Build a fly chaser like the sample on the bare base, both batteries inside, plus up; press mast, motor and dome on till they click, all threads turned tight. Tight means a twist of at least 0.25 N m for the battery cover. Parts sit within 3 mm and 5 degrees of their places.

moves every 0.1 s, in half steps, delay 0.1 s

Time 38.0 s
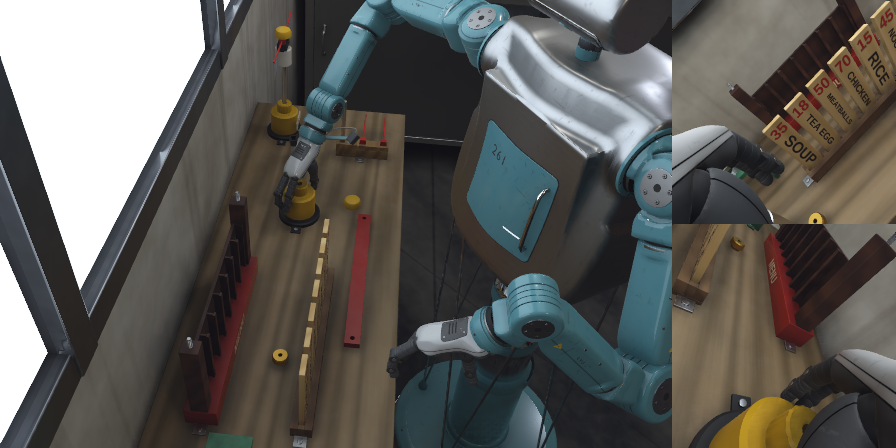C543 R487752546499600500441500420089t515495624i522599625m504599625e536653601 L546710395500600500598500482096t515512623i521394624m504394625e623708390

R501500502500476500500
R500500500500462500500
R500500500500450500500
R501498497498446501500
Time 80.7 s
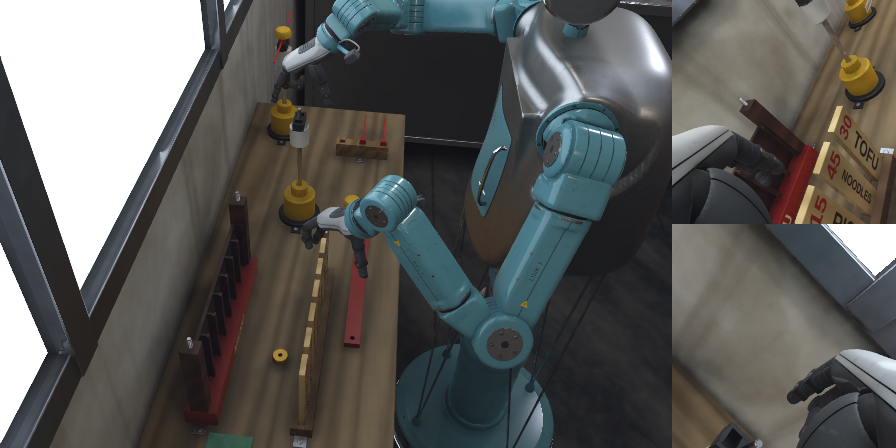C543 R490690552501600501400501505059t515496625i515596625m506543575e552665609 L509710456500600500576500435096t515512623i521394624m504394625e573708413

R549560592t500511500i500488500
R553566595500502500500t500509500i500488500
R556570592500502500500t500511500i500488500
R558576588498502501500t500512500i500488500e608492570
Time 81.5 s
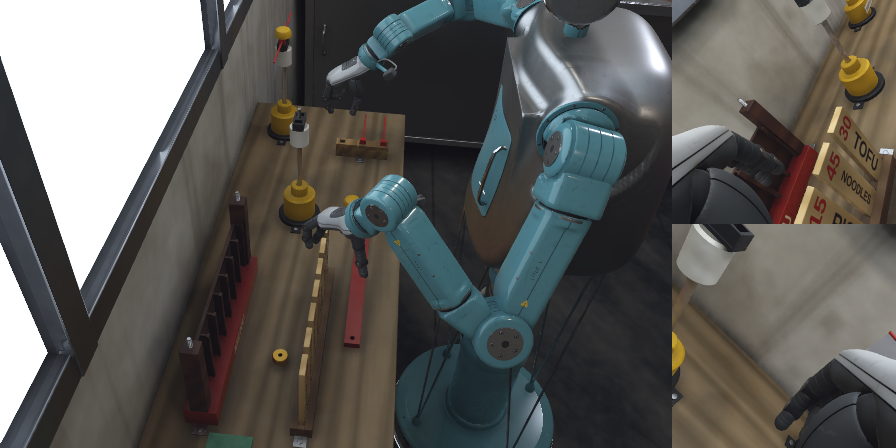C543 R514720589500600500400500508022t515521625i515571625m506543575e593663636 L509710456500600500576500435096t515512623i521394624m504394625e573708413

R554580586t500503500i500498500m500500499
R550578582500502500500t500509499i500494499
R543572572t500500501i499505501m500500501
R532564548t500499500
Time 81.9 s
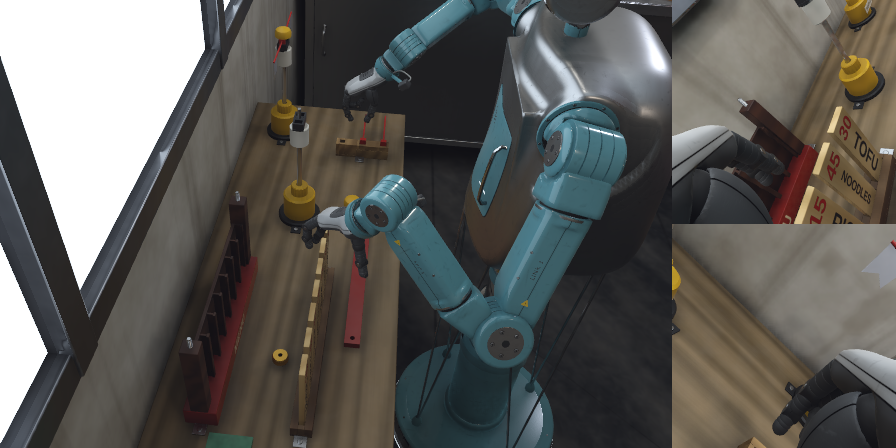C543 R524735605500600500400500510013t515526624i516565625m506543573e603658639 L509710456500600500576500435096t515512623i521394624m504394625e574708413

R517552525
R506530508
R501510502
hold
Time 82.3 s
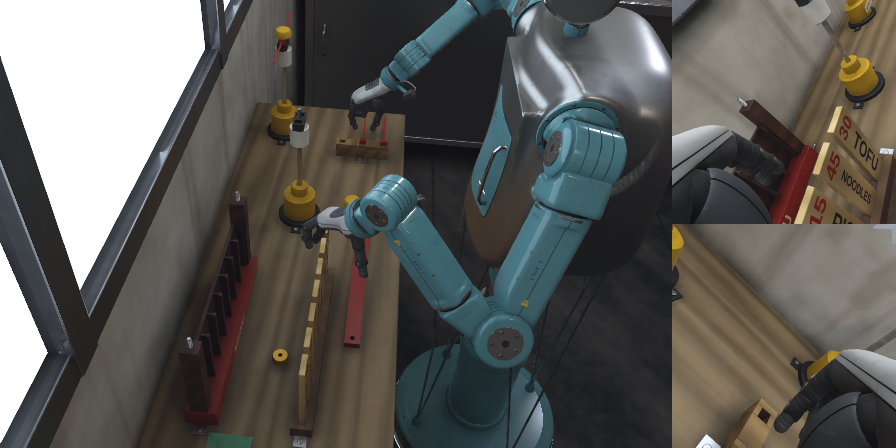C543 R527744610500600500401500510017t515524624i515569626m506543574e606658639 L509710456500600500576500435096t515512623i521394624m504394625e574708413

hold
hold
hold
R497498499
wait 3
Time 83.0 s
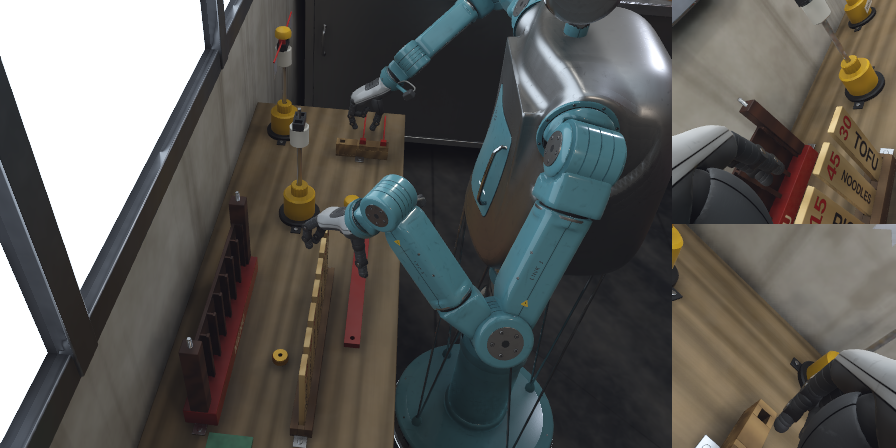C543 R527744610500600500401500510017t515524624i515569626m506543574e606658639 L509710456500600500576500435096t515512623i521394624m504394625e573708413

R500524500
R502546499498502501500
R502550499
R500540500500500500500
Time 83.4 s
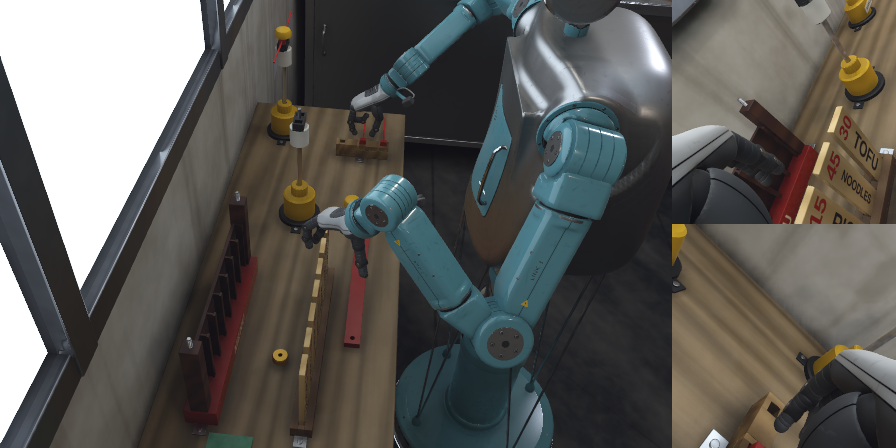C543 R527751610500600499401500511017t515524624i515569626m506543574e605663638 L509710456500600500576500435096t515512623i521394624m504394625e574708413

R501522502
hold
R500500500
hold
Rt500503500i500496500
Rt500505500i500494500
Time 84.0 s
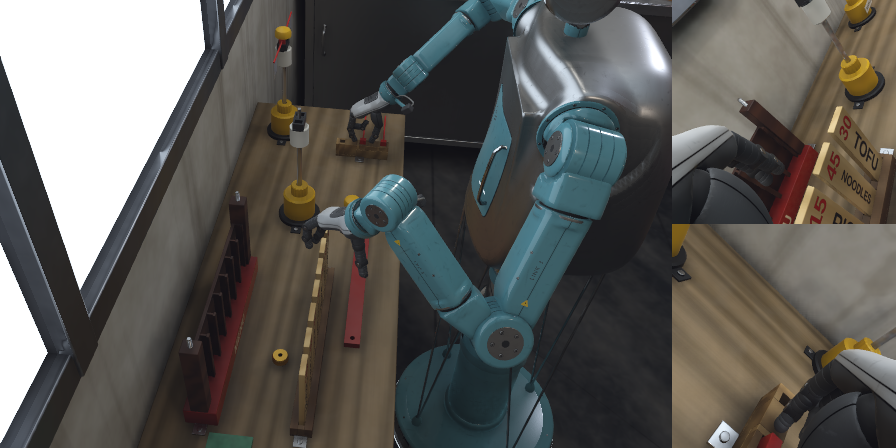C543 R527754610500600500401500511017t515524624i515569626m506543574e604665637 L509710456500600500576500435096t515512623i521394624m504394625e574708413

Rt500505500i500494500
Rt500504500i500494500
Rt500504500i501494500
Rt500504500i501493500
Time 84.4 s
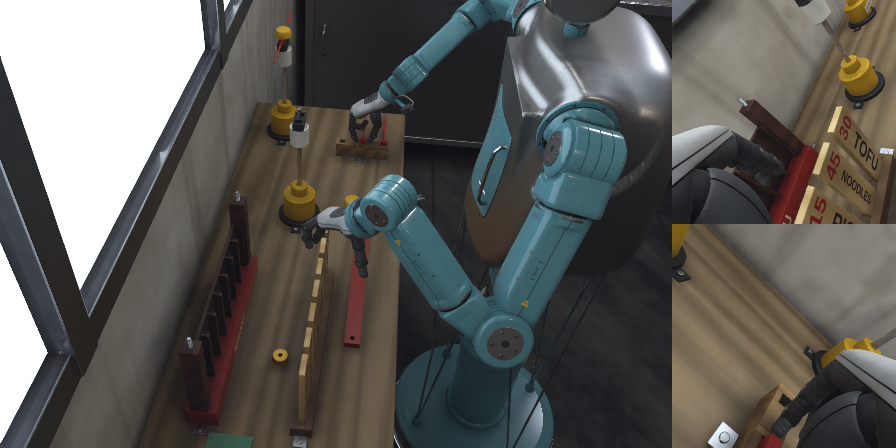C543 R527754610500600500401500511008t515530624i515562626m506543574e604665637 L509710456500600500576500435096t515512623i521394624m504394625e574708413

Rt500504500i501493499
Rt500502500i500496499
Rt500507498i501492497m500500498
Rt501512496i502488495m500500497
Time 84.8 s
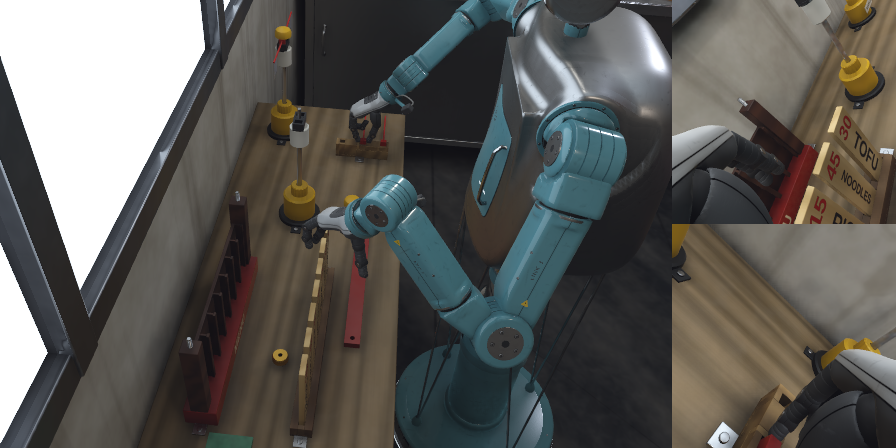C543 R527753610500600500401500511005t515531625i516559626m506543574e604665637 L509710456500600500576500435096t515512623i521394624m504394625e574708413

R500498500t501513496i502487495m500500497
R500474500t501514496i502486496m500500497
R500452500m500500497
R500462500i502486495m500500497
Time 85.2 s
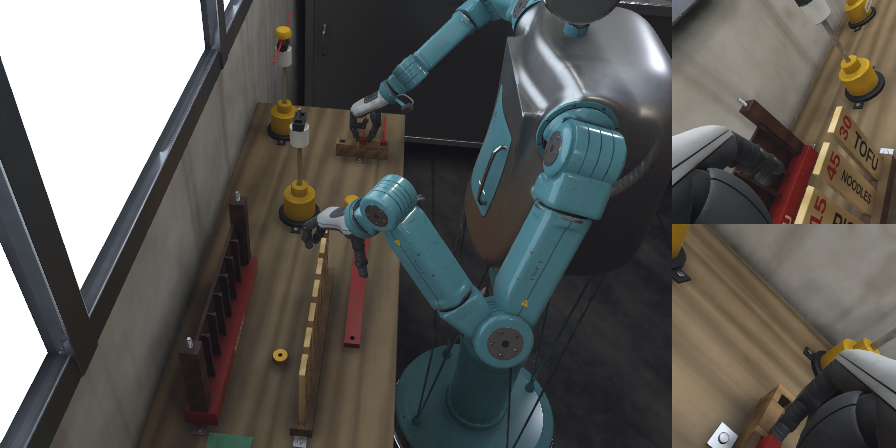C543 R527750610500600500401500511003t515532624i516558626m506544570e605661638 L509710456500600500576500435096t515512623i521394624m504394625e573708413

R500484500m500500497
hold
Rt501513496m500500497
hold
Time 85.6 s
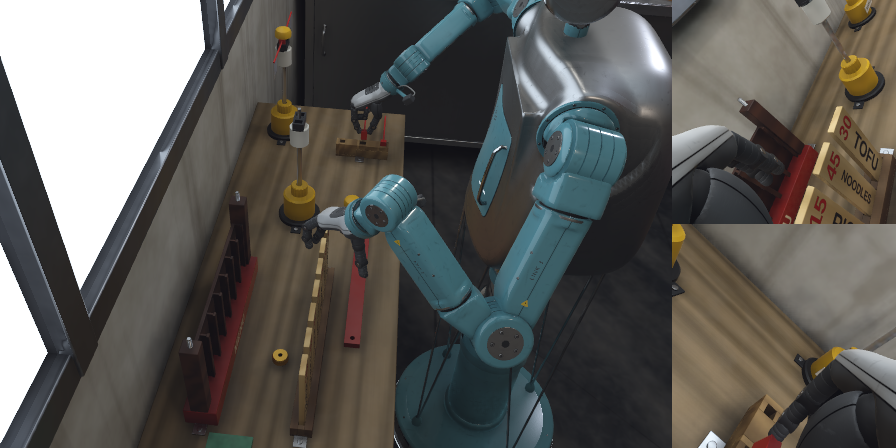C543 R527747610500600500401500511003t515532624i516558626m506544567e605660638 L509710456500600500576500435096t515512623i521394624m504394625e573708413

Rm500500497
R501502502
hold
Rm500501498
hold
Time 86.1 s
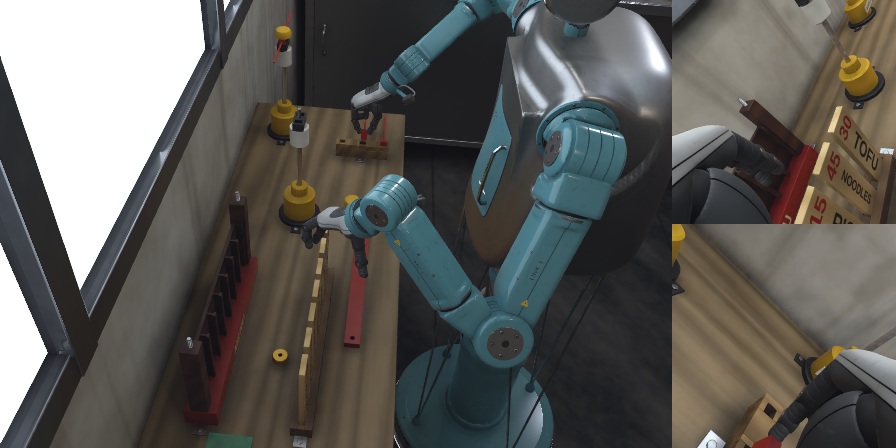C543 R527747610500600500401500511004t515532624i516558626m507545563e605660638 L509710456500600500576500435096t515512623i521394624m504394625e573708413

hold
R488478479
R473454455
R459434438503500501500
R454424430
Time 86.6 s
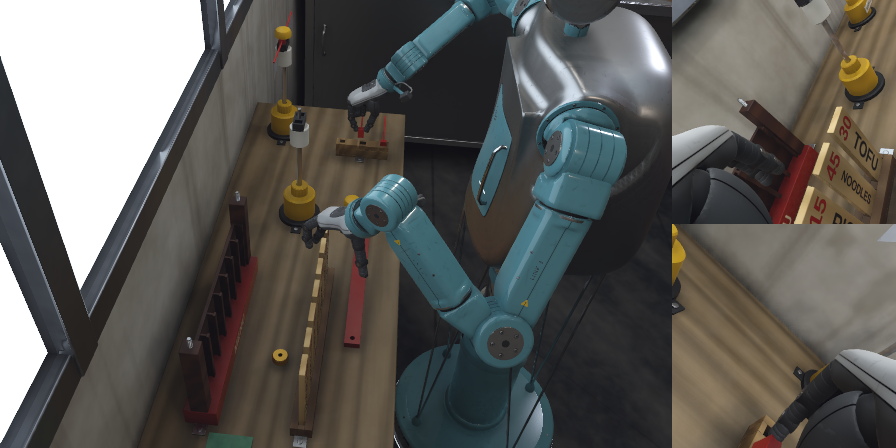C543 R522739602500600500401500511004t515532624i516558626m507545563e602662638 L509710456500600500576500435096t515512623i521394624m504394625e573708413

R452420424503500501500e448524486
R451416422e435524481
R452414424
R452414424503500501500
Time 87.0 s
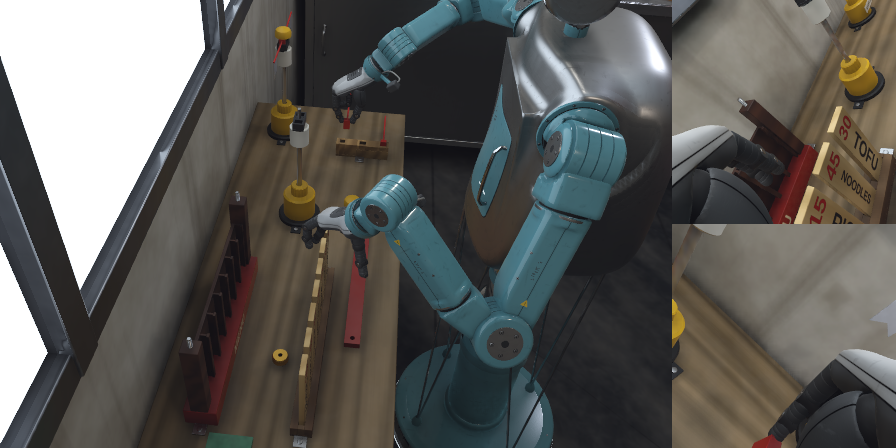C543 R512721586500600502401499511004t515532624i516558626m507545563e590667634 L509710456500600500576500435096t515512623i521394624m504394625e573708413

R453414425
R453414425503498501500
R452414427
R452414427503500501500
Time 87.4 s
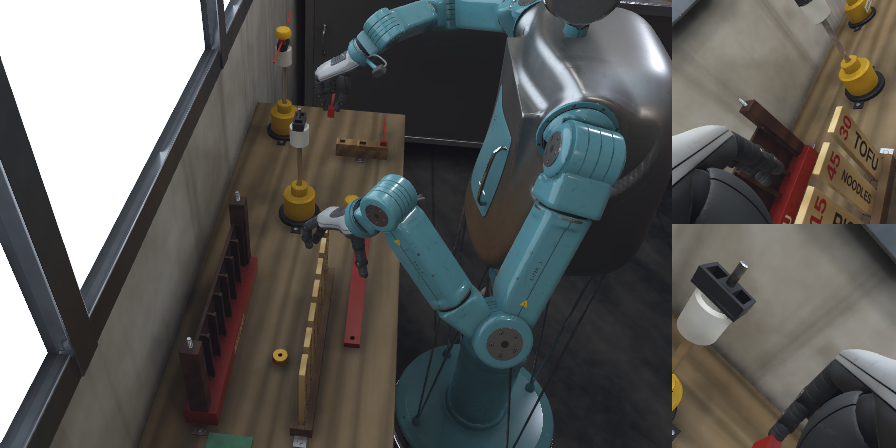C543 R502702571499600504400499510004t515532624i516558626m507545563e570670624 L509710456500600500576500435096t515512623i521394624m504394625e573708413

R453414425e405474433
R453416425503500501500e413464430
R454430427e424466428
R459452434e442474433
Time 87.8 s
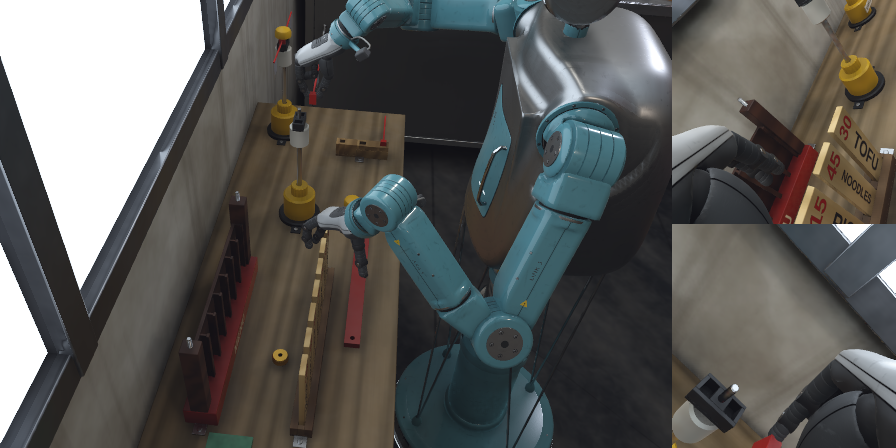C543 R493687557499600505401498510004t515532624i516558626m507545563e555665613 L509710456500600500576500435096t515512623i521394624m504394625e573708413

R475494459501500502500
R490528485
R499532498
hold
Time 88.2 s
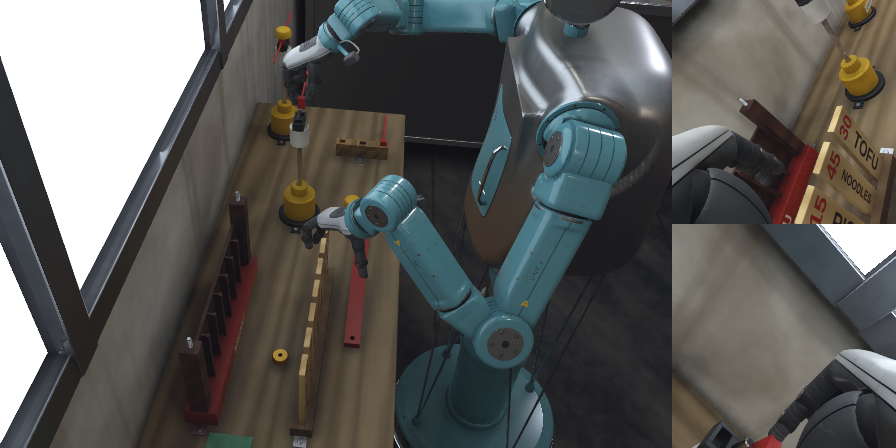C543 R488687550499600506401498510004t515532624i516558626m507545563e548664604 L509710456500600500576500435096t515512623i521394624m504394625e574708413

hold
R500500500
R499502503
R499510503
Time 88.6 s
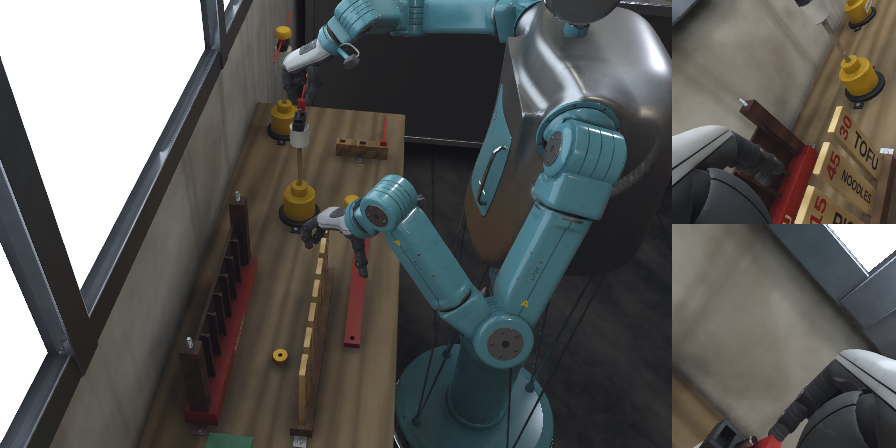C543 R488687550498600506401498510004t515532624i516558626m507545563e548664604 L509710456500600500576500435096t515512623i521394624m504394625e573708413

R498518501500502500500
R497516502
R497508502
R498504504
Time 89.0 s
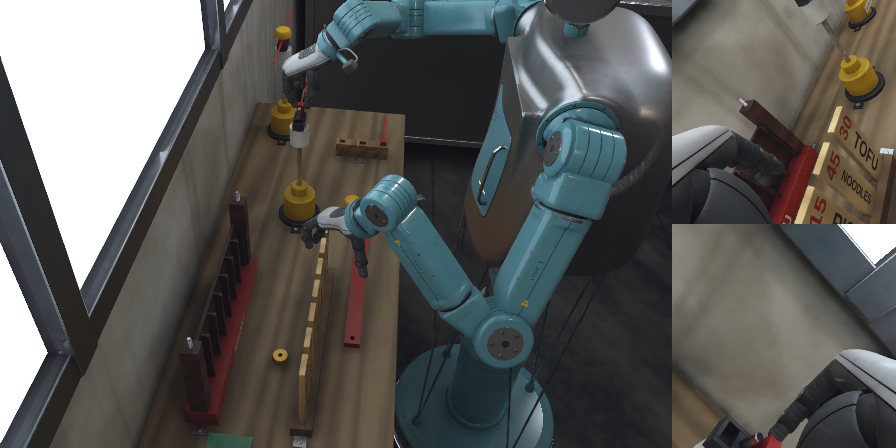C543 R487690550498600506401498511004t515532624i516558626m507545563e549666604 L509710456500600500576500435096t515512623i521394624m504394625e573708413

hold
R500506500
R502508499
Rt502514496i502488496
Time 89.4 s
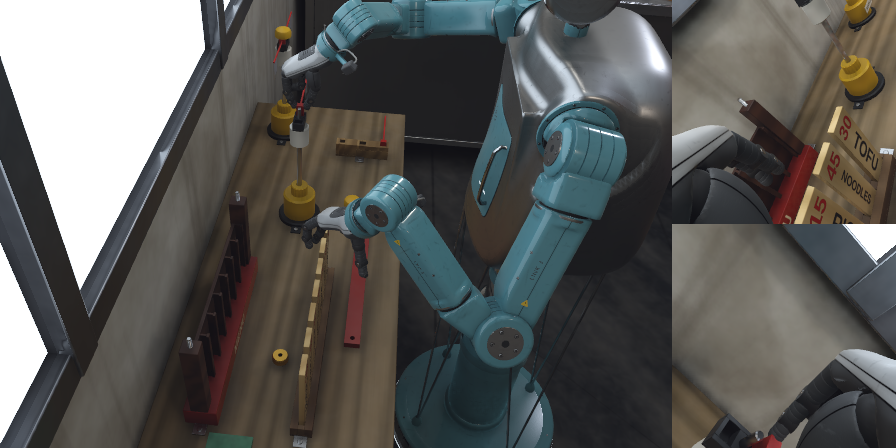C543 R487691550498600506401498511004t515532624i516558626m507545563e549666604 L509710456500600500576500435096t515512623i521394624m504394625e573708413

R500502500
hold
hold
R500510500
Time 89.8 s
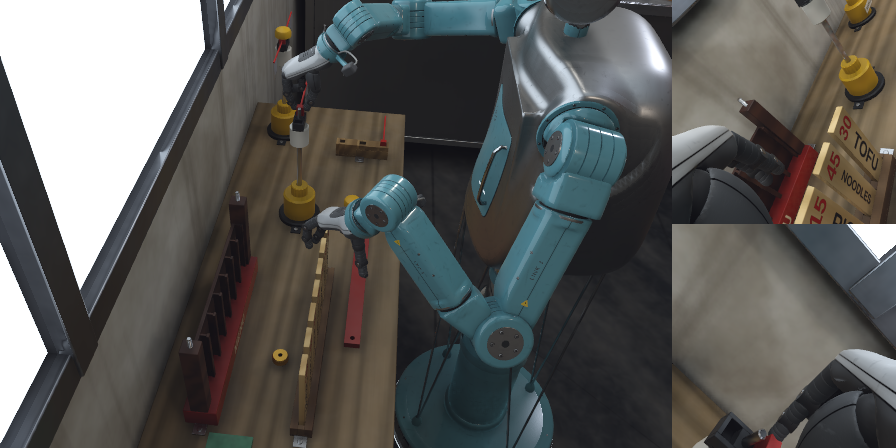C543 R487692550498600506401498511004t516532624i516558626m507545563e549666604 L509710456500600500576500435096t515512623i521394624m504394625e573708413

R500518500
R500514500
hold
hold
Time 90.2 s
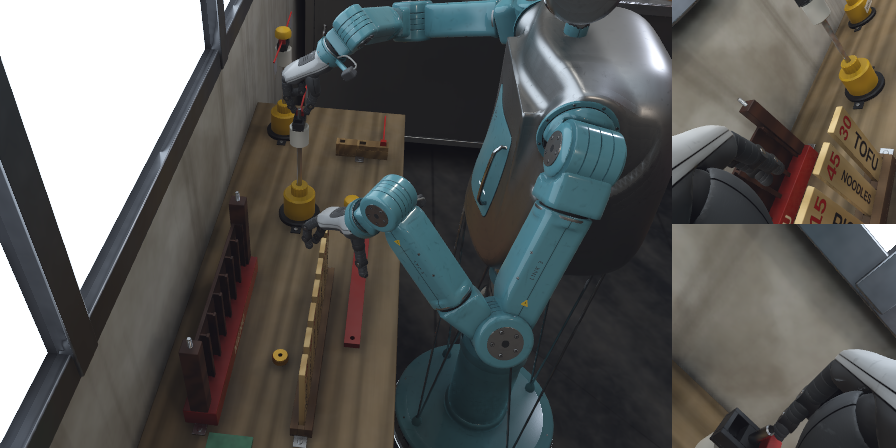C543 R487694550498600506401498511004t515532624i516558626m507545563e550668605 L509710456500600500576500435096t515512623i521394624m504394625e573708413

Rt501507498i501493498
Rt501500500i500499500
Rt500499500i500501500
Rt500498500i500501500
Rt500498500i500502500
Rt500498500i500503500
Rt500493500i499510499m500499504
Rt500494500
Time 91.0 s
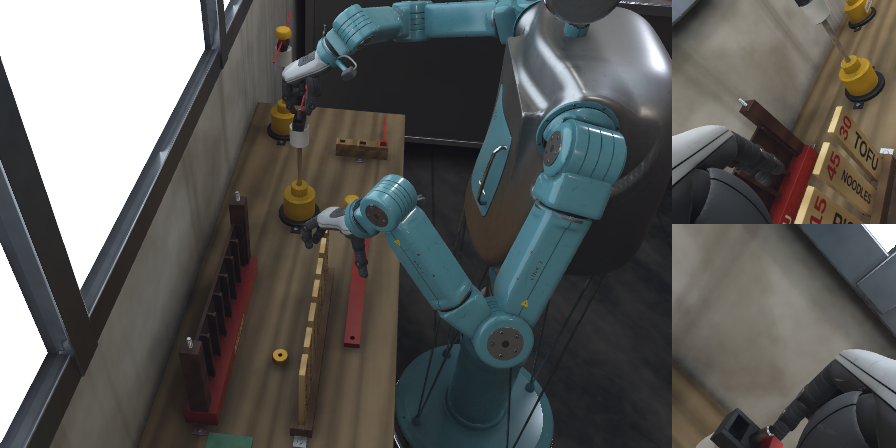C543 R487694550498600506401498511009t515529625i516562626m507545563e550668605 L509710456500600500576500435096t515512623i521394624m504394625e573708413

Rt500497500m500499508
Ri500502500m500500505
hold
Rm500500502
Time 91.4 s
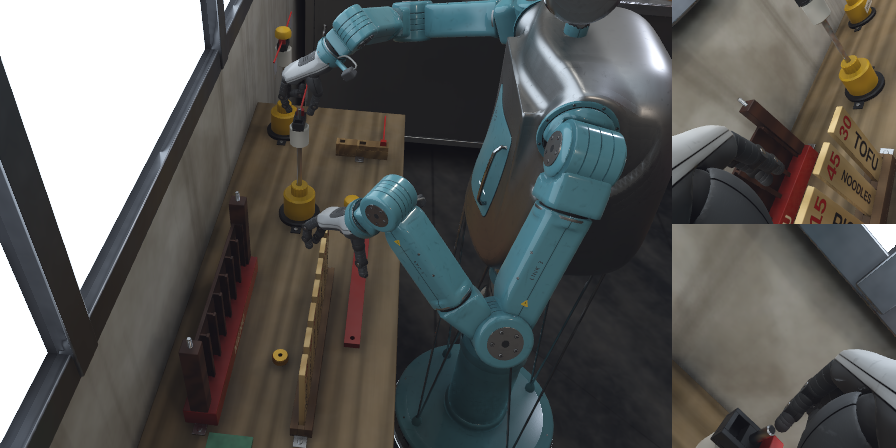C543 R487694550498600506401498511017t515525625i515570625m507544570e550668605 L509710456500600500576500435096t515512623i521394624m504394625e573708413

Rm500500502
Rm500500502
R502488503500496500500m500500502
R506466506500490500500m500500502
R518456517500474500500
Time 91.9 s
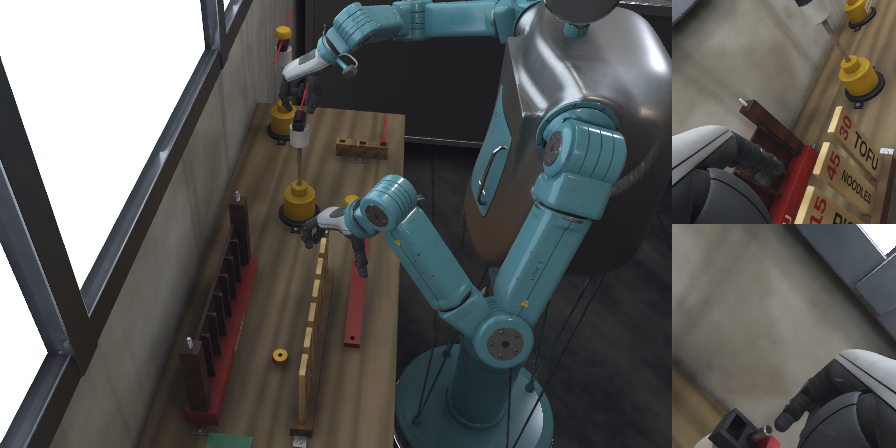C543 R488692551498600506400498509017t515525625i515570625m507543573e550667605 L509710456500600500576500435096t515512623i521394624m504394625e573708413

R536466533499452498500
R549482549499438498500
R555496555499432498500
R551510552499432498500
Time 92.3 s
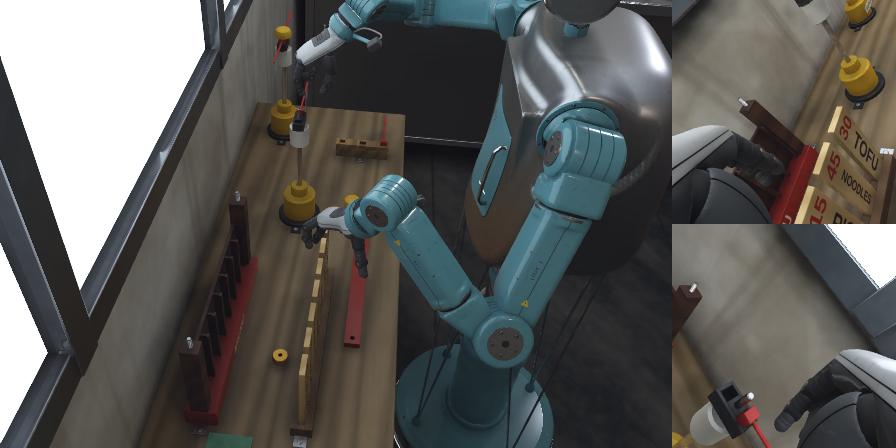C543 R497686560497600505406498467017t515525625i515570625m507543574e562664620 L509710456500600500576500435096t515512623i521394624m504394625e574708413

R547526550499432498500
R542538549499432498500
R539546548499432498500
R535550546499432498500
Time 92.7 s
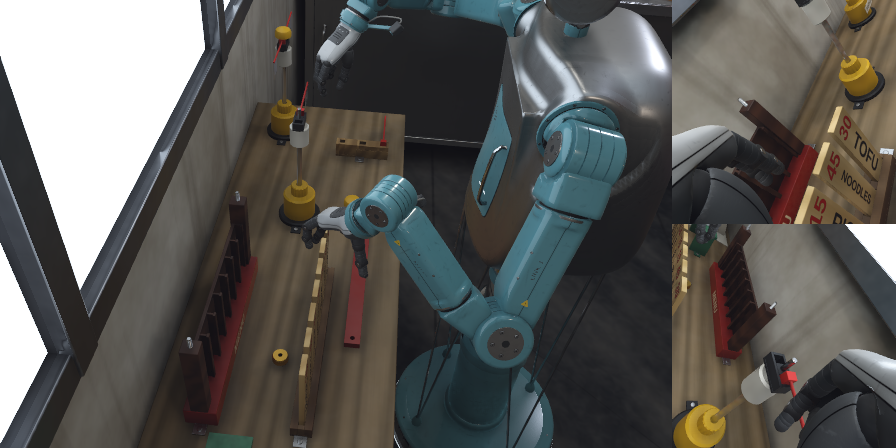C543 R507693570496600502433499426017t515525625i515570625m507543574e578663631 L509710456500600500576500435096t515512623i521394624m504394625e574708413

R533552543499432498500
R532552541501430497500
R535554542501430497500
R535554542501430497500
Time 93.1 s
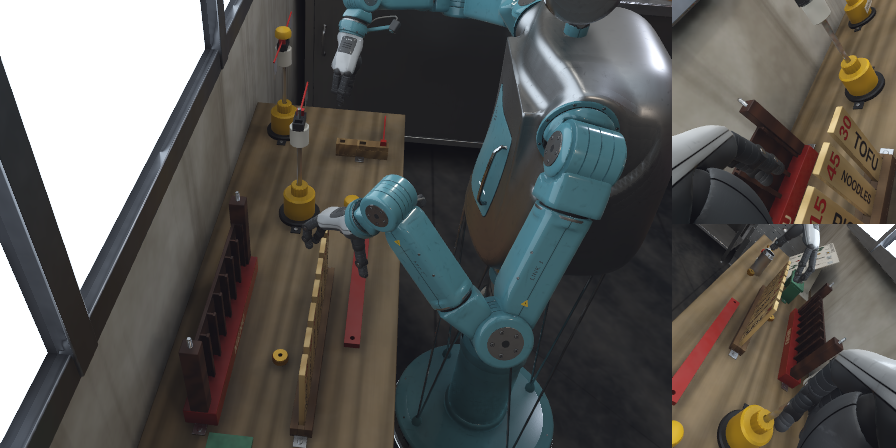C543 R514704579497600500476499403017t515525625i515570625m507543574e582665632 L509710456500600500576500435096t515512623i521394624m504394625e574708413

R535552542502432499500
R535550542502432499500e487510492
R536552541502432499500e483510489
R535550542502432499500e482512488
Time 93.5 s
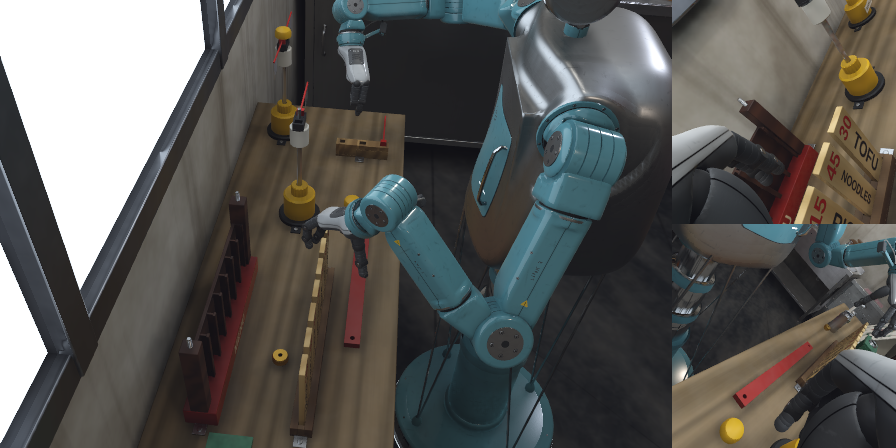C543 R522716587498600499526499403017t515525625i515570625m507543574e580668630 L509710456500600500576500435096t515512623i521394624m504394625e573708413

R535550542502432499500e484512487
R538548542502432499500
R538548542503432501500
R538548542503430501500
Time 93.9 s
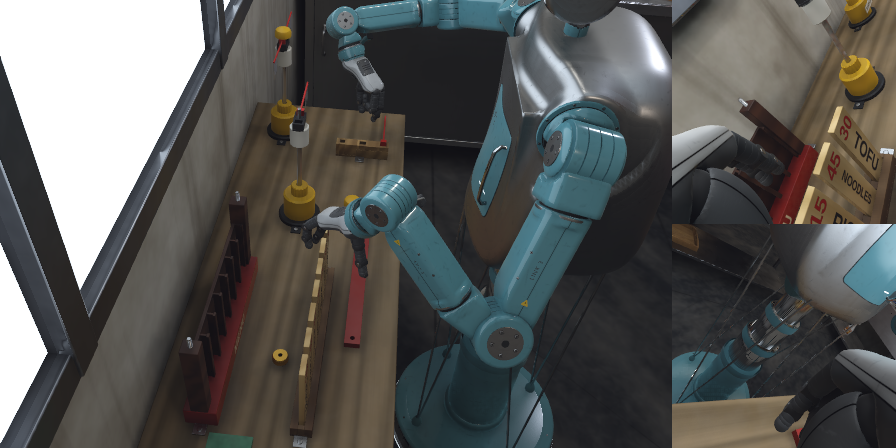C543 R530726596499600498569499427017t515525625i515570625m507543574e577670628 L509710456500600500576500435096t515512623i521394624m504394625e574708413

R539548544502432499500
R540548543502432499500
R539548541503432501500e504492507
R532548534503442501500e502492506
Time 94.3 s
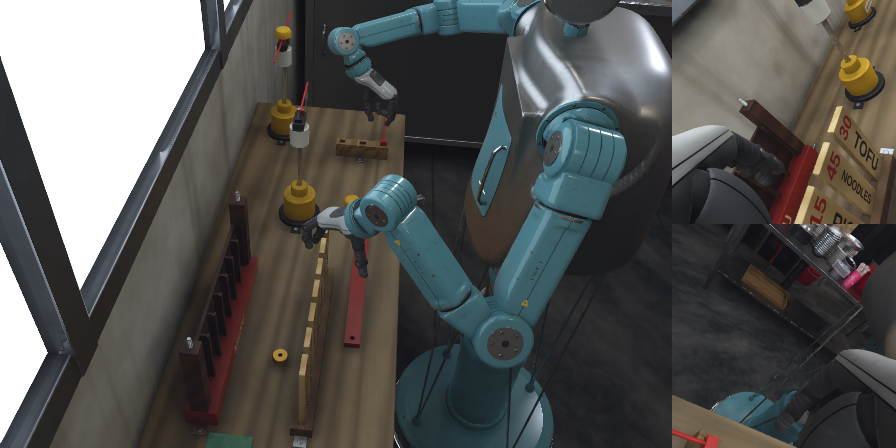C543 R538736605500600499595500470017t515525625i515570625m507543574e578671628 L509710456500600500576500435096t515512623i521394624m504394625e573708413

R520548523500460500500e499504498
R509538511500478500500
hold
R500504500500498500500
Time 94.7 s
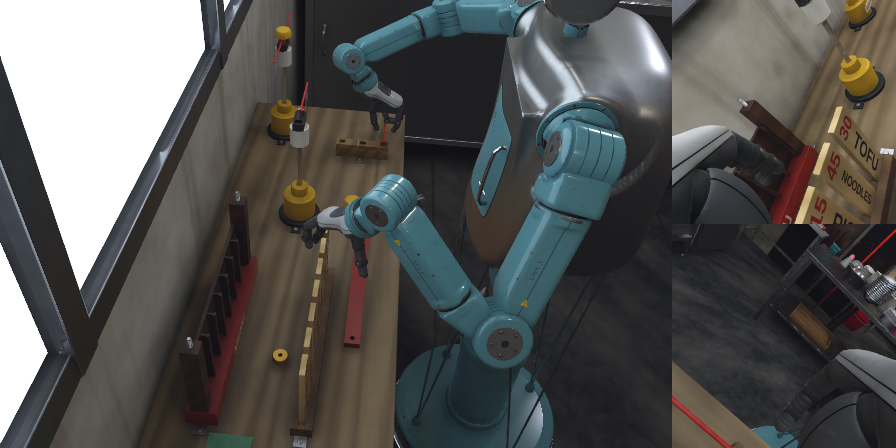C543 R541744609500600500599500489017t515525625i515570625m507543574e578672627 L509710456500600500576500435096t515512623i521394624m504394625e573708413

R500500500
hold
R500512500
R498534497
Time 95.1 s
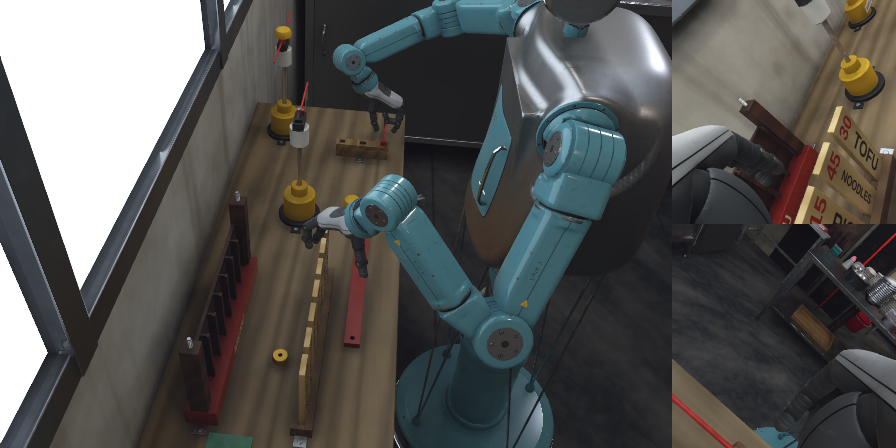C543 R541744609500600499599500490017t515525625i515570625m507543574e578672627 L509710456500600500576500435096t515512623i521394624m504394625e573708413

R497546495
R498544497
R500532500501500502500
hold
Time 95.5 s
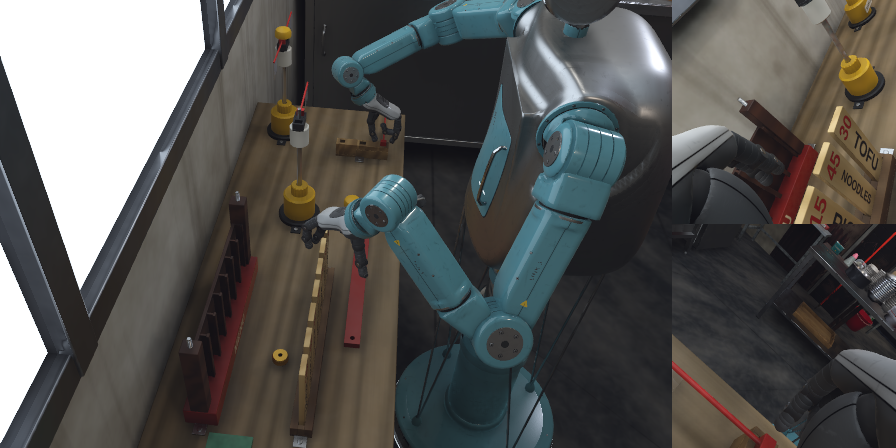C543 R541753608500600500599500489017t515525625i515570625m507543574e576677624 L509710456500600500576500435096t515512623i521394624m504394625e573708413

hold
hold
Rt500506500i500495500
hold
Ri500495500
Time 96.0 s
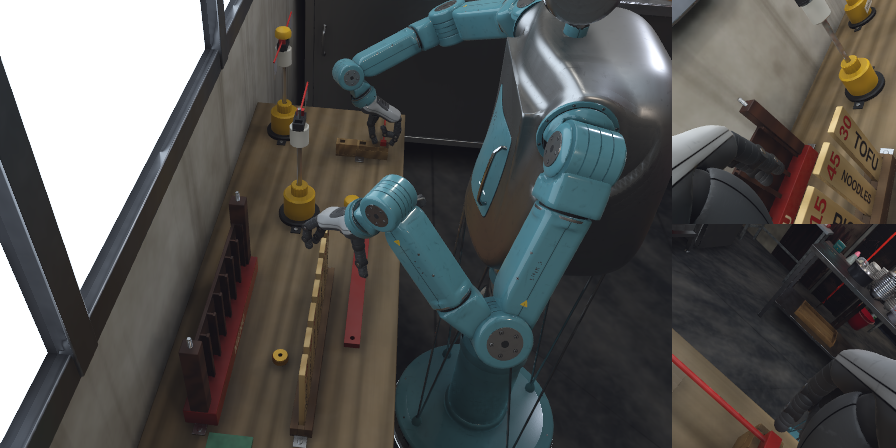C543 R541754608500600500599500490014t515527625i515568626m507543574e576677624 L509710456500600500576500435096t515512623i521394624m504394625e573708413

Rt500505500i500494500
Rt500505500
Rt500505500i501494500
Rt500506500i501494500
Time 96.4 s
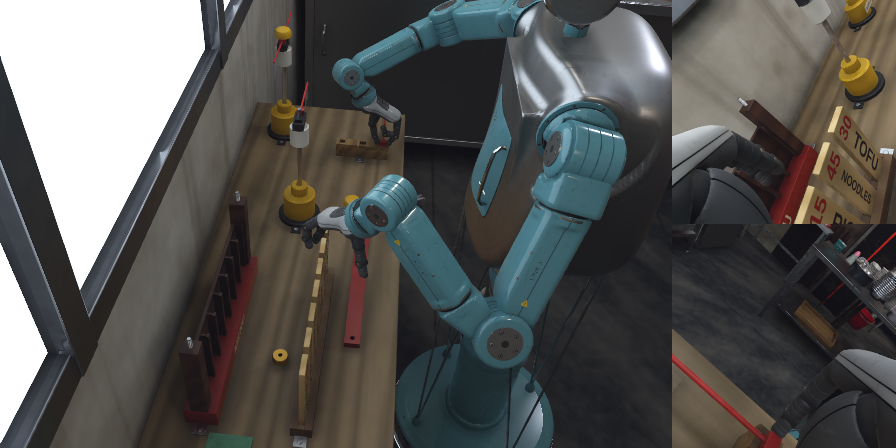C543 R541754608500600500599500489005t515532625i515562626m507543574e576677624 L509710456500600500576500435096t515512623i521394624m504394625e573708413

Rt500504499i501496499
Rt500509497i501492497m500500498
Rt501513495i502487495m500500497
R500488500t501513495m500500497
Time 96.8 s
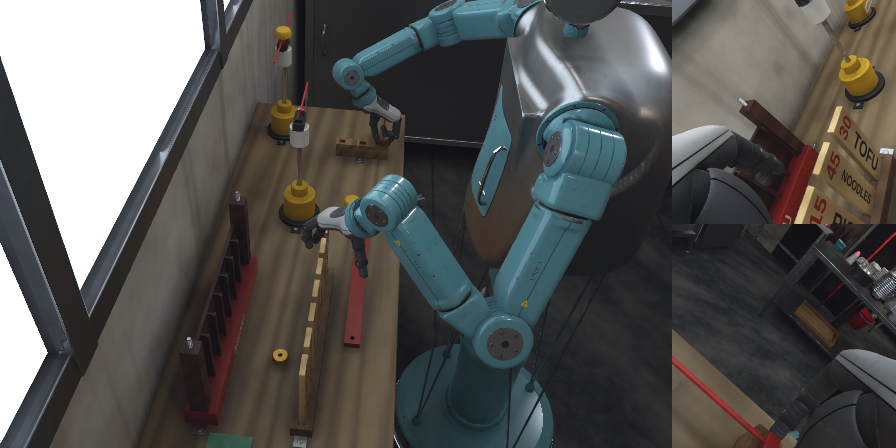C543 R541754608500600500599500489004t515533625i516560626m507544573e576677624 L509710456500600500576500435096t515512623i521394624m504394625e573708413

R498460501i502487495m500500497
R498454501m500500497
R500474500m500500497
Ri502488496m500500497
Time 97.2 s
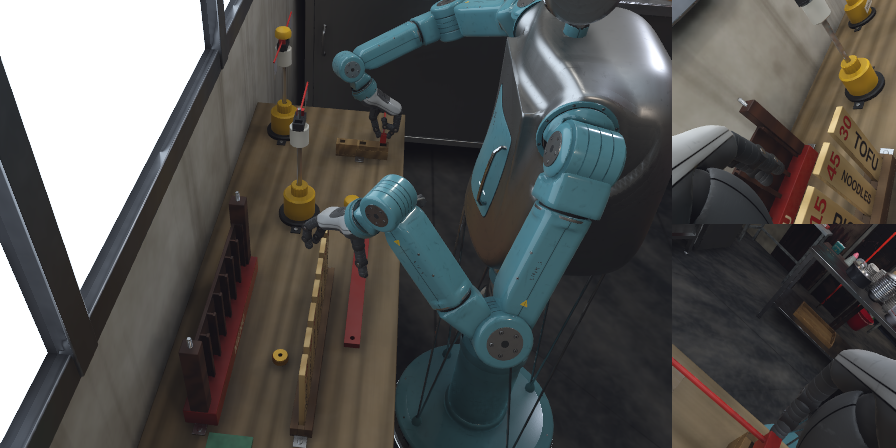C543 R541747608499600500599501490003t515534624i516559625m507544569e577674626 L509710456500600500576500435096t515512623i521394624m504394625e573708413

hold
Rm500500497
R492490488502512499500
R479472471502536499500m500500497
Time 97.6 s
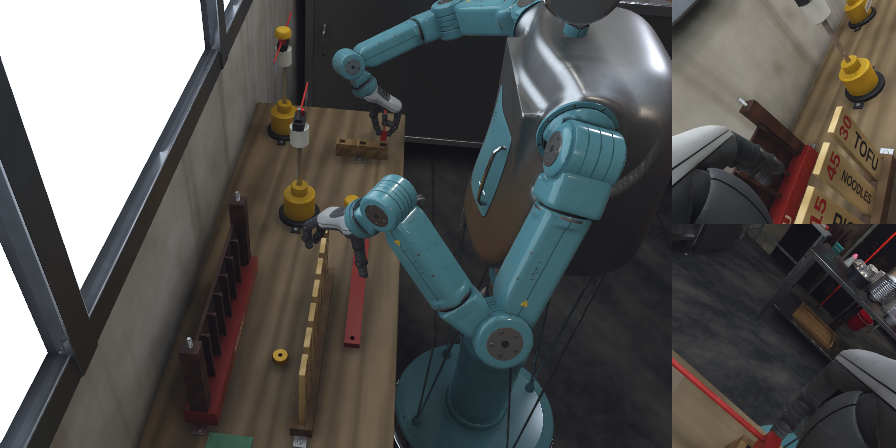C543 R540746608500600500599500486003t515534624i516560625m507544565e577674626 L509710456500600500576500435096t515512623i521394624m504394625e573708413

R470458458500556500500
R466450453500564500500
R468448452499566498500t502513496m500501499
R470446450499566498500
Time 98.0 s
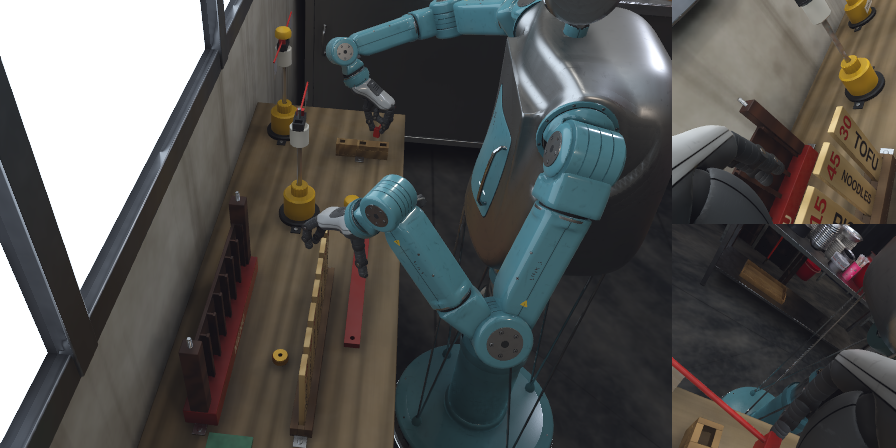C543 R533736598500600501584500445003t515534624i516560625m507544563e575673626 L509710456500600500576500435096t515512623i521394624m504394625e573708413

R471444452499566498500e505482511
R475442454499566498500
R475440454500566500500
R477440455500566500500
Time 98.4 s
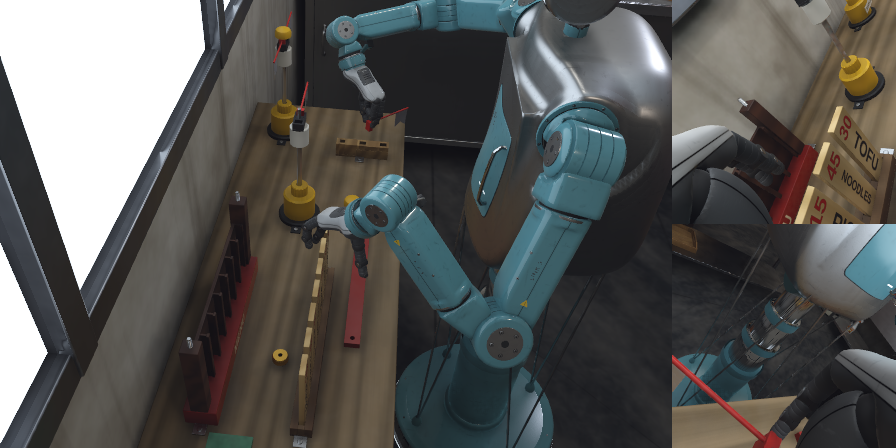C543 R528725589501600500554499416003t516534624i516560625m507545563e577670628 L509710456500600500576500435096t515512623i521394624m504394625e573708413

R477440455499566498500
R477440455499566498500
R475442454499566498500
R472442454497566499500
